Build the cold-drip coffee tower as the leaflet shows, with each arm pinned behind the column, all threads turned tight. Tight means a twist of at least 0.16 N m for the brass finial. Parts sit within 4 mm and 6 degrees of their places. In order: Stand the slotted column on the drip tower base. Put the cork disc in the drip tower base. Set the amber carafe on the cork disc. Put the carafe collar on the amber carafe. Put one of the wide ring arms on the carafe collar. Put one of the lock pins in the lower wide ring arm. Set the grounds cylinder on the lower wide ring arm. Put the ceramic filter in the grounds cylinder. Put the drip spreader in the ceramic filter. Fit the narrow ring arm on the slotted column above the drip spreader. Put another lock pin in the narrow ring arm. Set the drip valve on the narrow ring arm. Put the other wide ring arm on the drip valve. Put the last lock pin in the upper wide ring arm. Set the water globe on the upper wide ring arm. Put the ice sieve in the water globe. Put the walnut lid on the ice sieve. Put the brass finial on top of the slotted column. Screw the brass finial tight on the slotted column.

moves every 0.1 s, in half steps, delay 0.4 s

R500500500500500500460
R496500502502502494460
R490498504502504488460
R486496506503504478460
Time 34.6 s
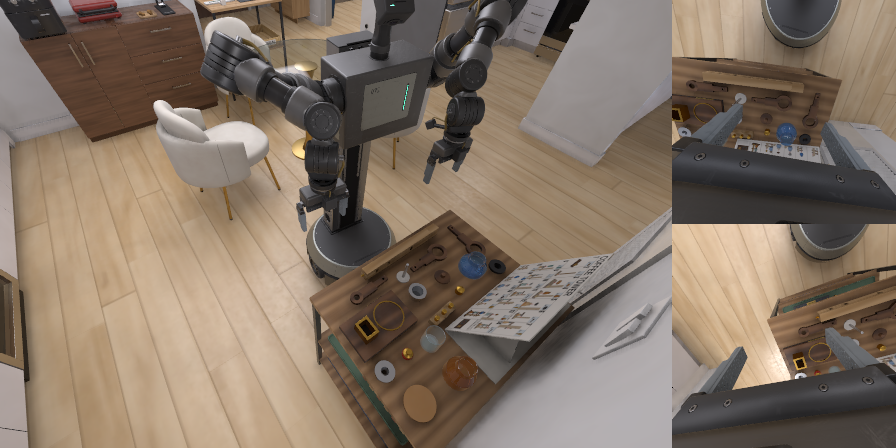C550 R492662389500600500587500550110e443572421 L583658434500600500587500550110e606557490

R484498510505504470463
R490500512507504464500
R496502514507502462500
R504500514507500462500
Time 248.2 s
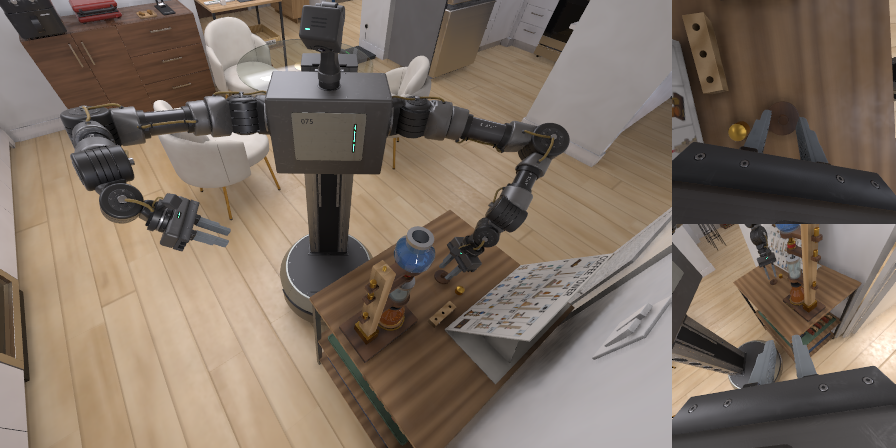C550 R437646361580560508509501400024e350610415 L597730389467594491474500597036e650630438

hold
hold
hold
hold
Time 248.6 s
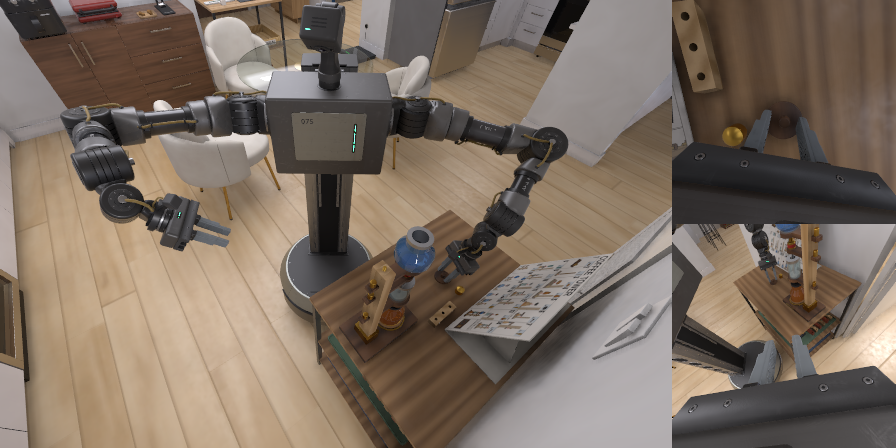C550 R437646361580560508509501400024e350610415 L597734389466594491475500597036e650632436

L498478500
L492452496500500500495
L480428489500498500500
L467414483500496500500
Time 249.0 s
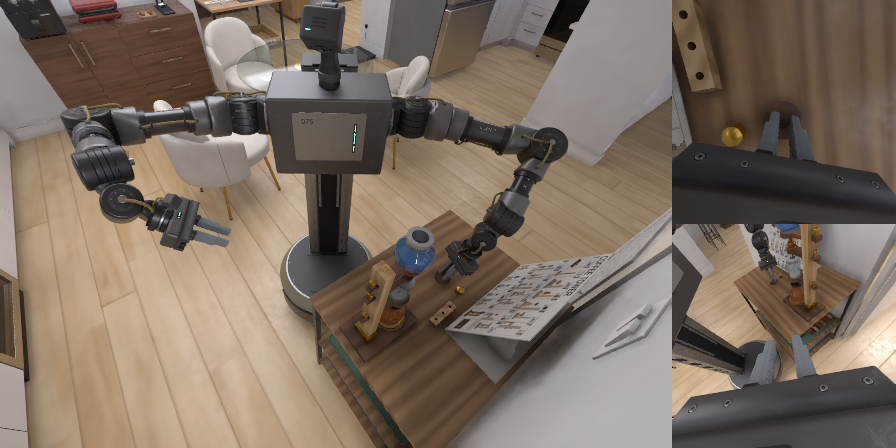C550 R437646361580560508509501400024e350610415 L597735389466594491475500597015e650632436

L459404477500496500500
L453398475500496500500e493458478
L451396473
L451394473500496502500
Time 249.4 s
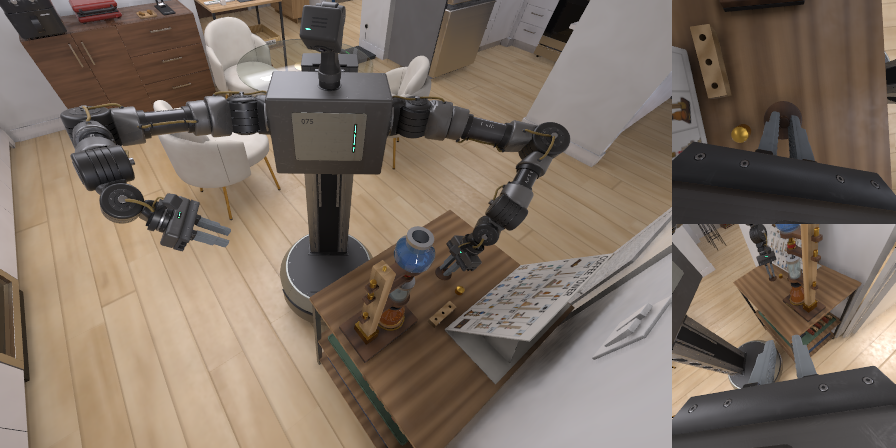C550 R437646361580560508509501400024e350610415 L596726388466594491474500597015e650630438

L453396475
L453394475500496500500
L453392477500496500500e477440467
L455392479502494500500
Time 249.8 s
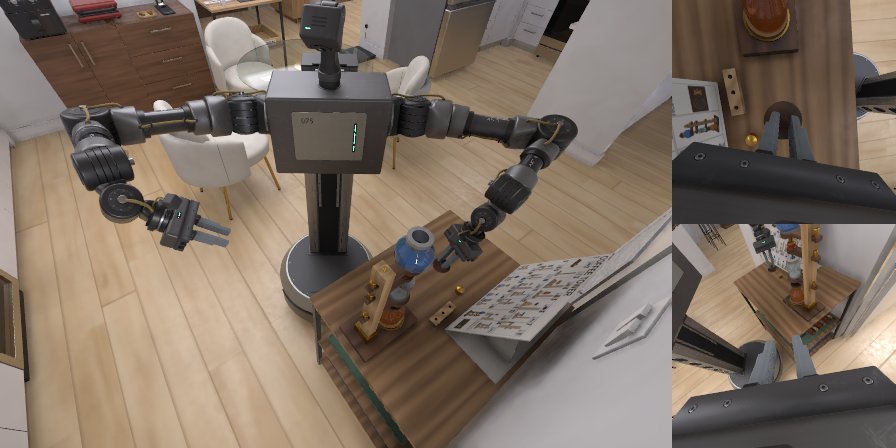C550 R437646361580560508509501400024e350610415 L586703383467594489471501596015e649622434

L459390483502494502500
L462390487500494502500
L464388491498492502500
L468386495500492500500e474434493
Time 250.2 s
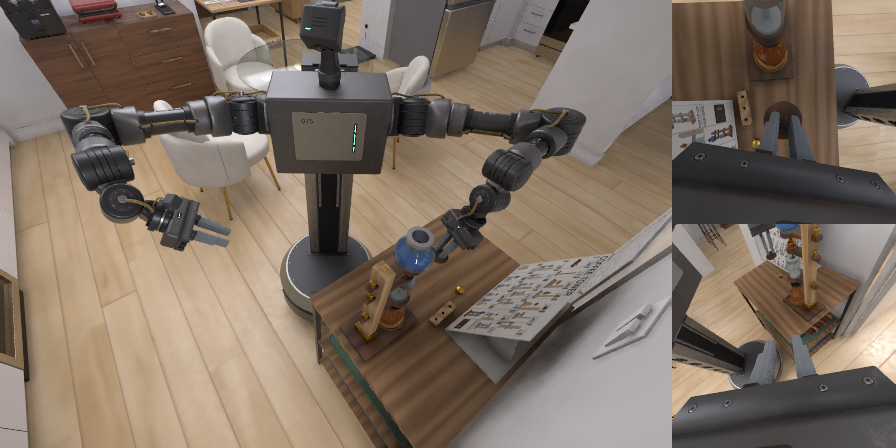C550 R437646361580560508509501400024e350610415 L577684378467593488468501595015e646612428

L470386499500492500500e472428499
L470384501500490502500e468418511
L472386501500490502500e467414519
L470388495500488502500e459414519
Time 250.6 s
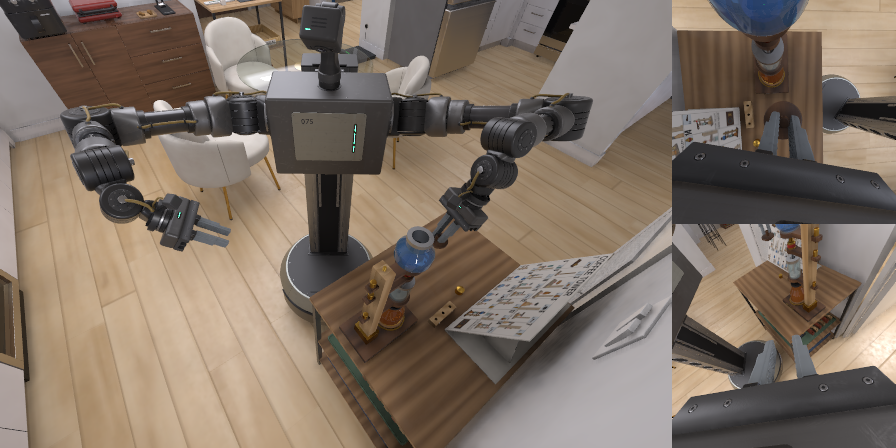C550 R437646361580560508509501400024e350610415 L569659375466593486463501593015e641600424

L461400475500486500500e448424500
L450416449498484500500e435434476
L444446426498484502500e431450456
L443472414498484502500
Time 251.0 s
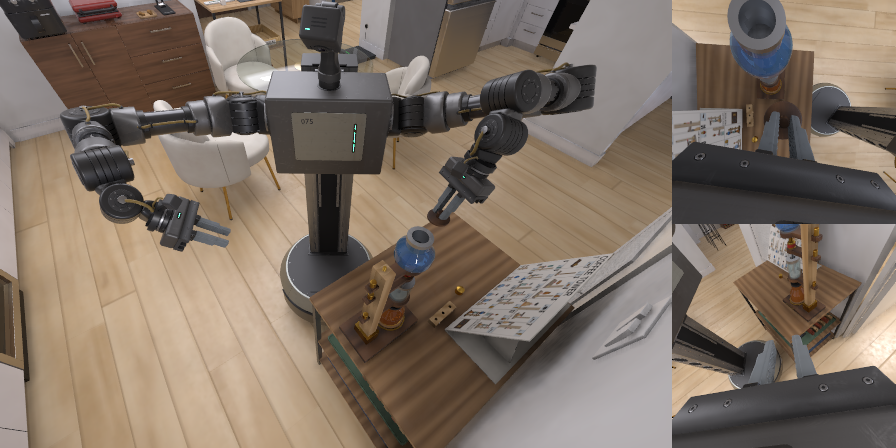C550 R437646361580560508509501400024e350610415 L563635375467593484457500590015e635584426

L454492421498486502500
L464504437498488502500
L479518463
L489526482
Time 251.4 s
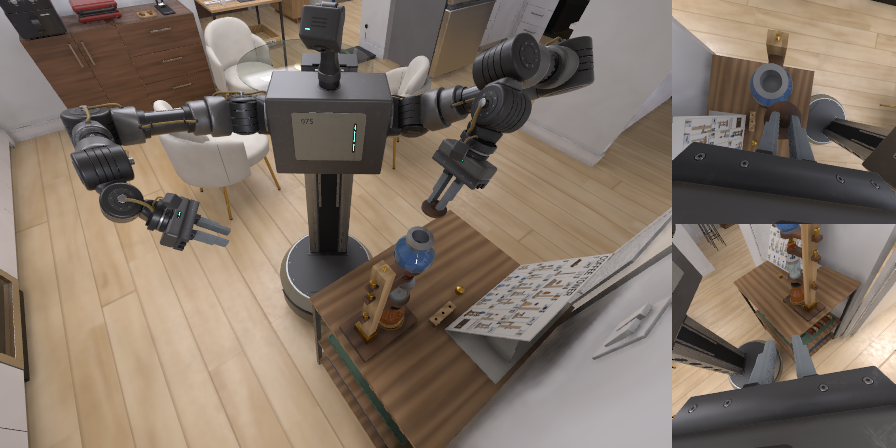C550 R437646361580560508509501400024e350610415 L553620364468593480447500585015e622570422

L498522496500500500500
hold
hold
hold
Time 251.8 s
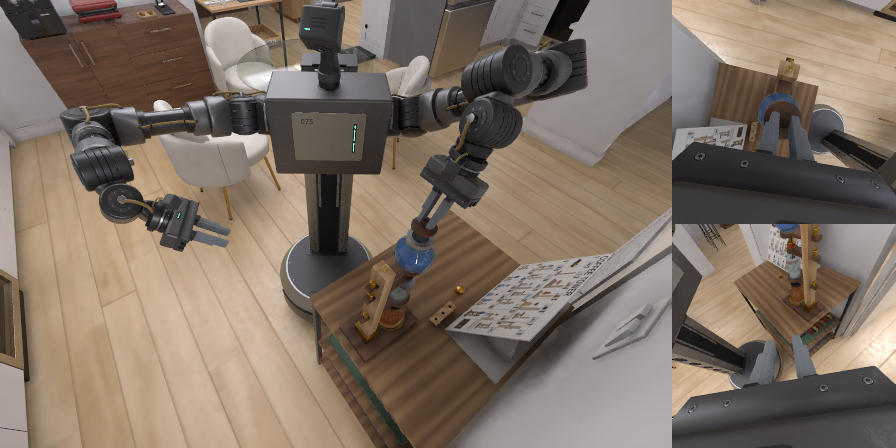C550 R437646361580560508509501400024e350610415 L546622353469592478441500581015e613568413

hold
L500500500
hold
hold
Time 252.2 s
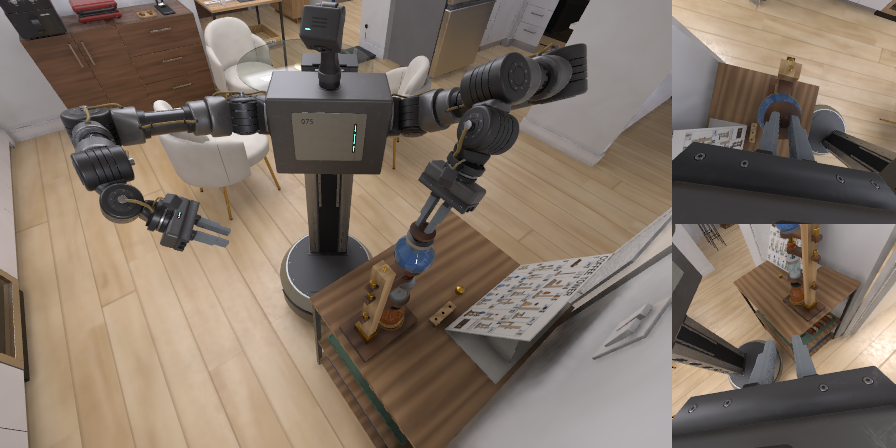C550 R437646361580560508509501400024e350610415 L546624353469592478441500581015e613570412

L500502500
L500506500
L502508500
L502510500
L502510500
L500512500
L500510500
